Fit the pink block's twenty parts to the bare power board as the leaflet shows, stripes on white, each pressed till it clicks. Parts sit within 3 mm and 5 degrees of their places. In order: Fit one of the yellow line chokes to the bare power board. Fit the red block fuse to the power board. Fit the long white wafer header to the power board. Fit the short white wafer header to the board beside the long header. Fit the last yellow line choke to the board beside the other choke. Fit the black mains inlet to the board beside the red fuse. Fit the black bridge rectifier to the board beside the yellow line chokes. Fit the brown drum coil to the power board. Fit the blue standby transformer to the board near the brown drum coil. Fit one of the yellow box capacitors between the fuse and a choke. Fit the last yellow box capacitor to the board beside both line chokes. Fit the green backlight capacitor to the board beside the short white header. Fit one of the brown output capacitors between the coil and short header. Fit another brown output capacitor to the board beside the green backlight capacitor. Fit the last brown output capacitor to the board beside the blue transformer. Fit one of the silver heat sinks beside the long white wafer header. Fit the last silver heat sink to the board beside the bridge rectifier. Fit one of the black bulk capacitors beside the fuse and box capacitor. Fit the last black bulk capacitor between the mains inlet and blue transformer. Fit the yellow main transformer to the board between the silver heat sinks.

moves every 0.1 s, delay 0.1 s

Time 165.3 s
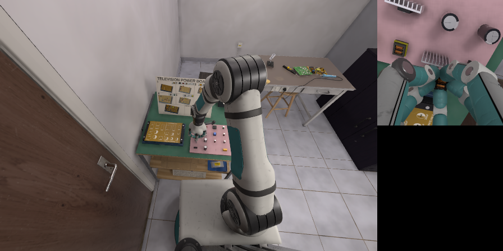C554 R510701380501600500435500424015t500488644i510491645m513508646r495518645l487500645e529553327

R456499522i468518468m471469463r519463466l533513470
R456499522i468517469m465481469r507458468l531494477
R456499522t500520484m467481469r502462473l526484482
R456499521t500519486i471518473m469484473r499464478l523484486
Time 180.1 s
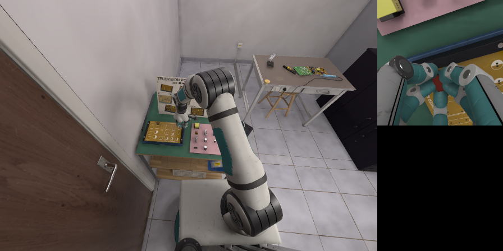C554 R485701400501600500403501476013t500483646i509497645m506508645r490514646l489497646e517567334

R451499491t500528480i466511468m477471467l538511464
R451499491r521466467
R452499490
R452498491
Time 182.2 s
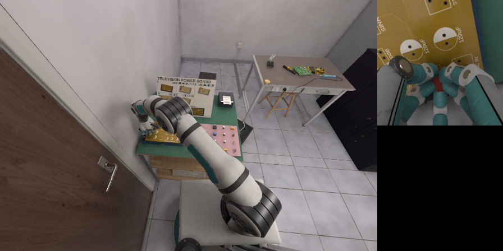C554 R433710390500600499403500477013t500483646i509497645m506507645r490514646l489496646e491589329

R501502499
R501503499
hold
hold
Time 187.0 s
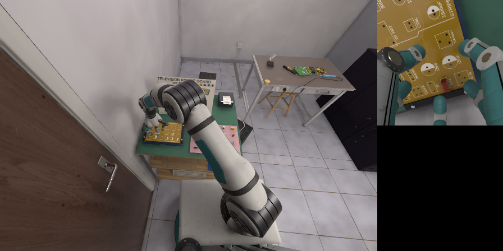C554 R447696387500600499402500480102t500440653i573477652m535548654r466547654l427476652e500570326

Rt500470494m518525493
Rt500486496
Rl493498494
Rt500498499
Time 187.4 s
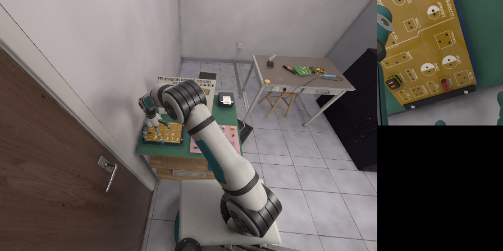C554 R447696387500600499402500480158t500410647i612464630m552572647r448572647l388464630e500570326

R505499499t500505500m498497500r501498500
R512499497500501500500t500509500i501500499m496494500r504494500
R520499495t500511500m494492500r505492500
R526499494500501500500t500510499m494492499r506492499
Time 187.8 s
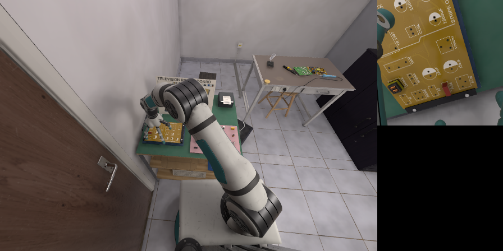C554 R452696386500600499402500481148t500418647i612464629m548566647r452567647l387463629e502568326

R530500493500502500500t500508500m494492500r506492500
R530500493t500506500m494492500r506492500
R530500493500502500500t500505500m494491500r506491500
R530500493t500506500m493491500r506491500
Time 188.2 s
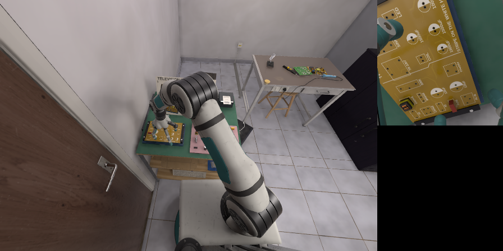C554 R464697383499600499401499484125t500428647i613463629m541556647r459557647l387463629e508562325

R530500493500502499500t500506500m493491500r506491500
R529501492t500507500m493491500r507491500
R529501493500502500500t500508500m493491500r507491500
R530500493t500508500m493490500r507491500
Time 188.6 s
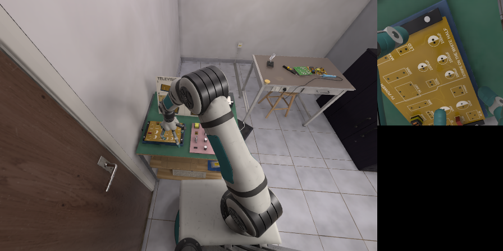C554 R477697381500600499401500487102t500436647i613464629m533545647r467546647l387463629e513558325

R530500493500502500500t500508500m493490500r507491500
R530500493t500508500m493490500r507490500
R530500493500502499500t500509500m493490500r507490500
R530501492t500510500m493490500r507490500
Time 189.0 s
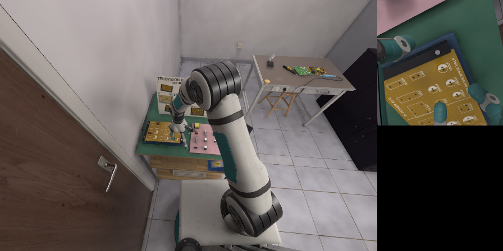C554 R490698378500600499401500489076t500446647i613464629m524534647r475535647l387463629e519554324

R529501492500502500500t500510500m493490500r507490500
R529500493t500511500m493491500r507490500
R530500493500501500500t500511500m493491500r507490500
R530500493500502500500t500511500m493490500r507490500
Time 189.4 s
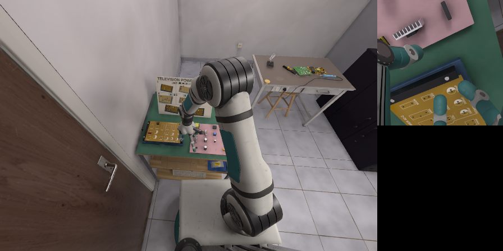C554 R502698376499600499400499491049t500460647i613464629m516523647r483524647l387463629e525551324

R530500493500502499500t500511499m497495499r504495499
R529500493501502499500t500511499m497495499r504495499
R529501493t500511500r503496500
R530501493500502500500t500511500m498497500r502497500
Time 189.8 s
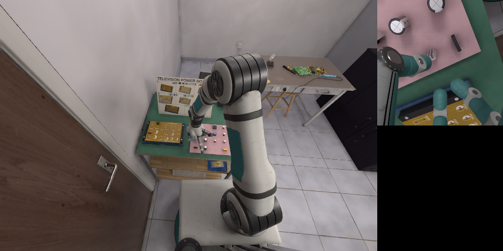C554 R515699373500600500400500494029t500474646i613464629m512516646r488517647l387463629e531549323

R530500493t500503498i499500501m497496498r503496498l501500501
R530500493500502500500t500511493i496501504m492489494r508489493l504501504
R529501493t500502500i500499500m500500501r500499500l501500500
R529501492500501499500t500499503i501500499m502503502r498503502
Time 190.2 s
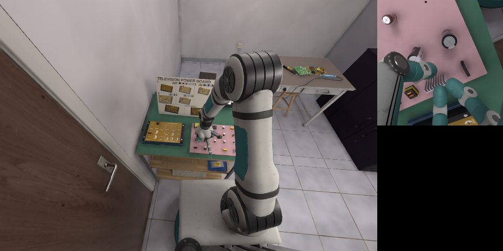C554 R527700371500600500400500497011t500484643i611464631m507510644r493509643l389464631e538547323

R530500492500502499500t500497504
R530500493500502500500t500502499i500501500m498498499r501498499
R530501493500502500500t500502500i502499498m501501500r499501500l498499498
R529501493
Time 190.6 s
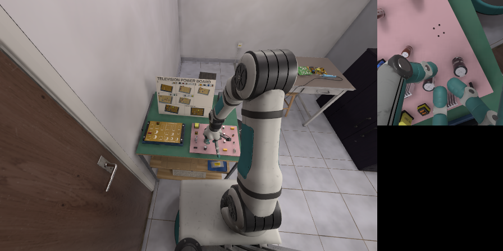C554 R540700368500600500400500500016t500482645i610464632m509513646r491513645l392465633e544546323

R529500493500501500500r499502501
R530500493500502500500i501500499
R530501493500502499500l496499496
R529501493500502499500
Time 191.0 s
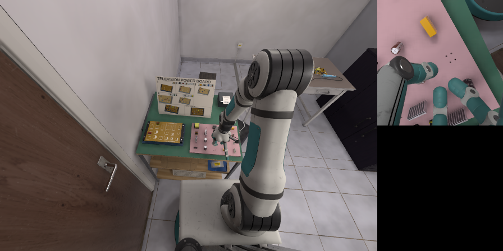C554 R553701365500600500400500502020t500482646i612464630m511515646r489515646l392464633e551546322

R529501493i502499498l497500498
R530500493500502500500
R530501493i502499498l496499496
R529502493500502499500l497499497
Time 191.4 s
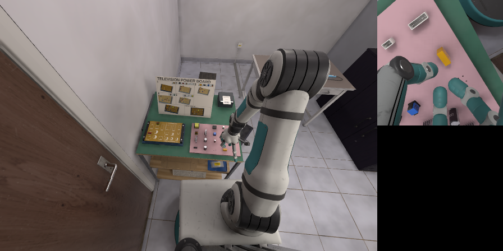C554 R566701363500600500400500504020t500482646i613463629m511515646r489515646l390464632e558546322

R528504493
R528507493500502500500
R523510494
R514512496
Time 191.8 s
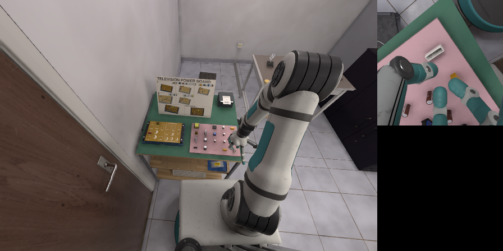C554 R577705360499600499400499507020t500482646i613463629m511515646r489515646l388464630e565548323

R507509498501501499500
hold
hold
hold
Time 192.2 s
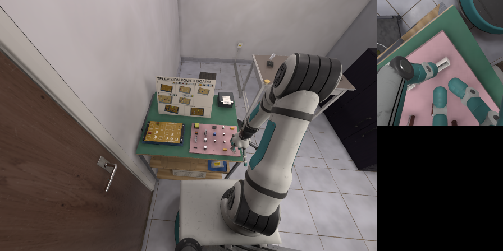C554 R579707360500600500400500508020t500482646i613463629m511515646r489515646l388464630e567550324

R500500499
hold
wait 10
R499500500
hold
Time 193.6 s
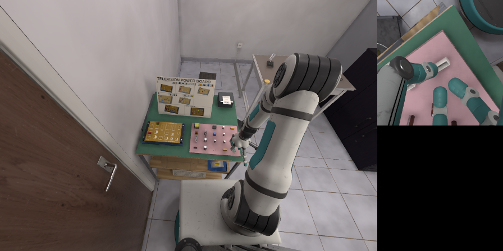C554 R579707360500600500400500508020t500482646i613463629m511515646r489515646l388464630e567550325

hold
hold
R501511499500499500500
R501522499
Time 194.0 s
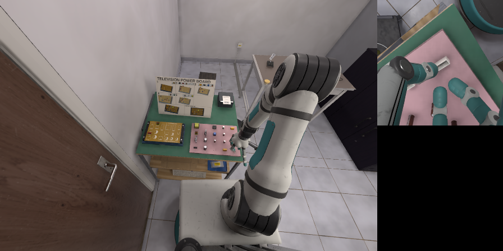C554 R579709360500600500400500507020t500482646i613463629m511515646r489515646l388464630e567551326

R501520499
R500511499
R500504498500500500500
R500501498
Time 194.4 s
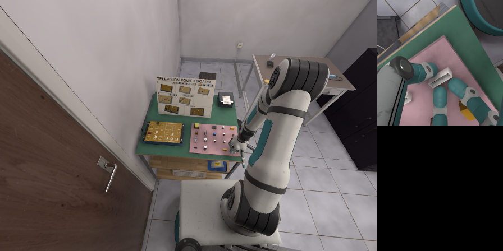C554 R579716360500600500400500507020t500482646i613463629m511515646r489515646l388464630e569556330

hold
Rt500501500m499499500r501499500
Rt500505500m497497500r503496500
hold
Rt500505500m497496500r503496500
Rt500505500m497496500r503496500
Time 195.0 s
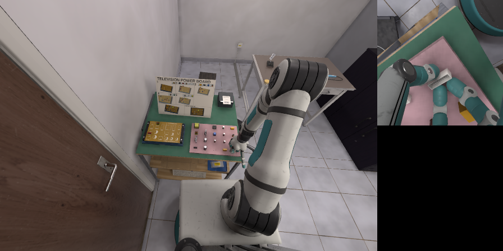C554 R579716360500600500400500507012t500486646i613463629m509512646r492512647l388464630e569556330

Rt500505500m497496500r503496500
Rt500501499m500499499r501499499
Rt500512492i498501502m494491493r507491493l502500502
Rt500522483i496502504m488483486r513483485l506502505
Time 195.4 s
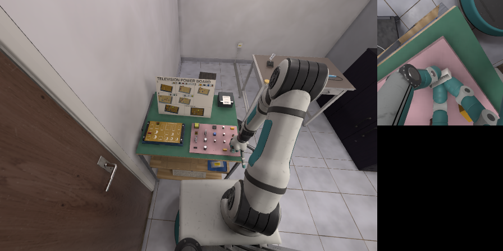C554 R579716360500600500400500507009t500488647i613463629m508511647r493510647l388464630e569556330

Rt500529477i493502506m484478481r516477480
Rt500527478i493502506l506502505
R500495499i494502505l506502505
R500489499i494502505r514478481l506502505
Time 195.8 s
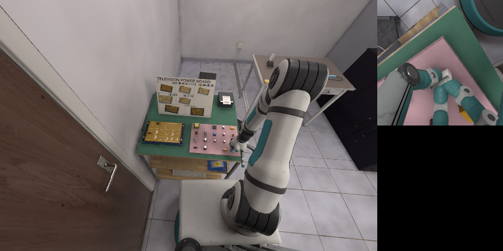C554 R579716360500600500400500507005t500491645i606465635m506509645r494509646l394466635e569556330

R500481499t500526479i494502504l506502504
R498476501i496501503l506502504
R487473506
R473475513i497501502l505501503
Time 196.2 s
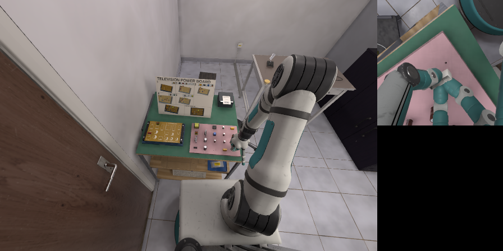C554 R577707360500600500400500507005t500491645i600467640m506509645r494509646l401468641e565549324

R461484518i499500501l504501502
R455493521
R453498522t500526480i500501500l503501501
R453499522i500501500l503501501
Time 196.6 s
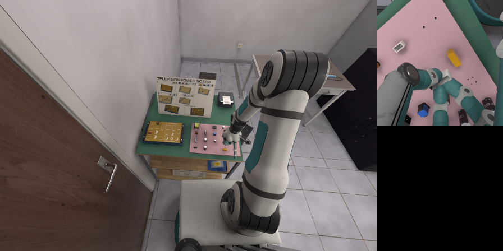C554 R560701369501600500400501507005t500491645i599467641m506509645r494509646l406469643e553548325

R454500521l504501502
R454499522i498500501
R453499522
R453500522
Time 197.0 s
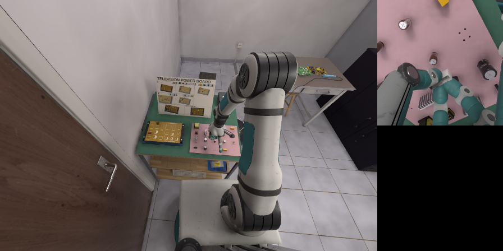C554 R539701378501600499400501507005t500491645i598468641m506509645r494509646l410470645e542551328

R454499521i498501501
R454499521
R454499522i498501501r514477480
R454499522501500501500i497501501
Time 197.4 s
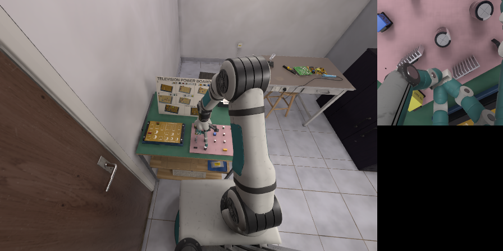C554 R519701388501600499400501507005t500491645i595469643m506509645r494509646l410471645e531556332

R454499522
R454500522i497501501m486479482
R454501522i496501502
R457504521
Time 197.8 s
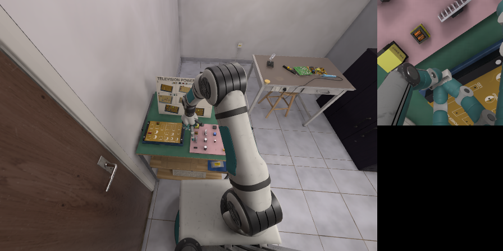C554 R498702398501600500400501507005t500491645i592470644m506509645r494509646l410471645e521564335

R467510516
R478515510
R489514504
R498510500
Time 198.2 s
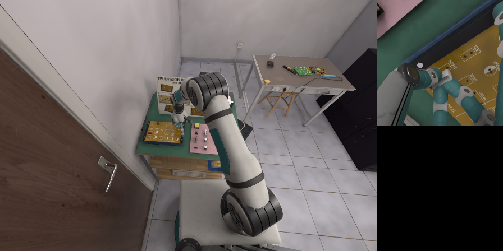C554 R485707404501600500400501507005t500491645i589471645m506509645r494509646l410471645e516573338

R502504499
hold
R501499499
hold
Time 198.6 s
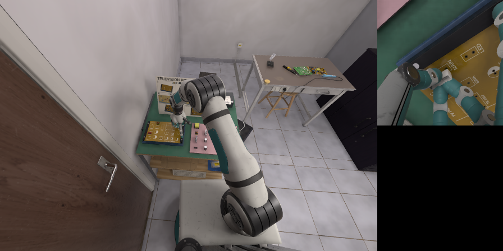C554 R484709404500600500400500507005t500491645i589471645m506509645r494509646l410471645e515574339

hold
R501499499501499501500
R501500499502498502500
R501502499
R501503499
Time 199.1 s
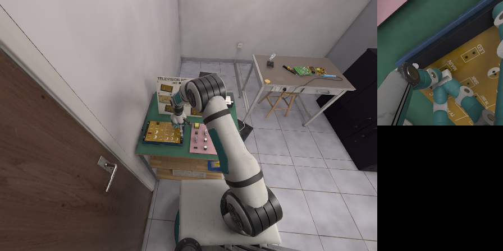C554 R484710404498600502400498505005t500491645i589471645m506509645r494509646l410471645e516574339

R501503499
R500502499
hold
R501500499r513476480
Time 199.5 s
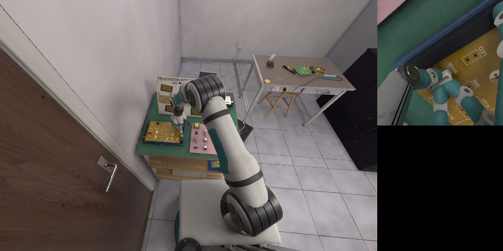C554 R484711404499600502400498505004t500491645i589471645m506509645r494509646l410471645e515575339

hold
hold
R501502499
R501505499
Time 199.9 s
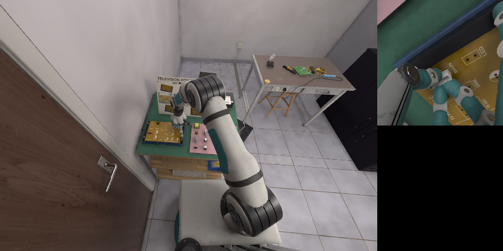C554 R484711404499600502400498505004t500491645i589471645m506509645r494509646l410471645e515575339

R501507499
R501509499
hold
Rt500527479r515479481
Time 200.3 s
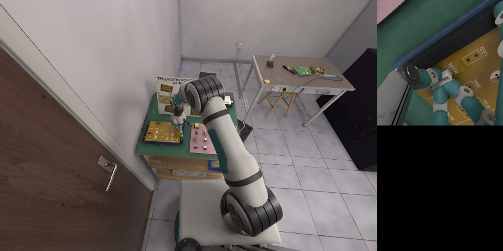C554 R484712405499600501400499505004t500490645i590471645m506509645r494508645l410471645e515576340

hold
hold
R501504498
R501500498t500521485i499500500m489484487r511484487
R501499499t500508495m496494496r504494496
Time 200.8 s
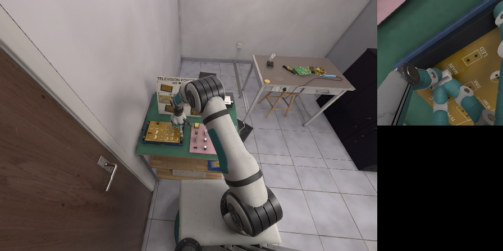C554 R484711405499600501400499506004t500490645i590471645m506509645r495509645l410471645e515575340

Rt500499500i501500500m501500500r501500500
Rr500501500
Rt500500499m500500499
Rt500500499i499500500m500500499r500500499
Rt500498499m501502499r499502499
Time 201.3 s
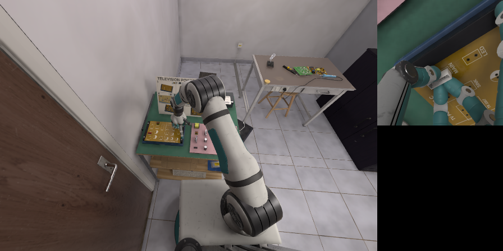C554 R484711404499600501400499505009t500487646i591471645m508511645r494510646l410471645e516575339

Rt500497500r498502500
Rt500498500
Rr499501500
hold
R501497499i499500501
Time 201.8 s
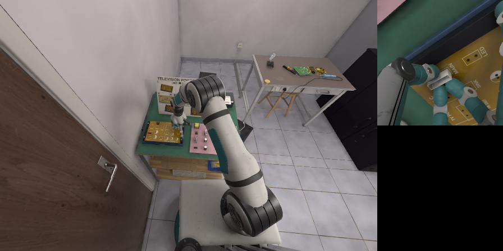C554 R484711404499600501400499505014t500485645i591471644m509512645r492512645l410471645e516575339

R501494499
R500490499
R502485498t500499501i510497494m501501501r499501501l490497494
R514483495t500498501i516495490r498502501l487496492
